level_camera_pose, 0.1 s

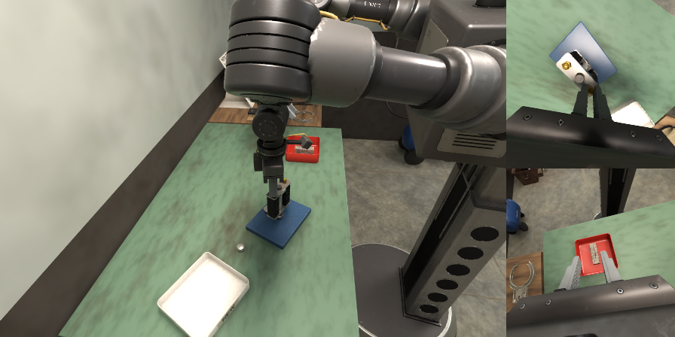R 116 458 908, 63 77 -13, -21 0 -98, 36. L 20 484 521, 0 100 0, -1 0 -100, 11. Camera 640, -4 62 79, 100 7 0
R529615477563577487479500402036 L505621380500600500499500400011

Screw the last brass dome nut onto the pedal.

L505621380500600500499500400026
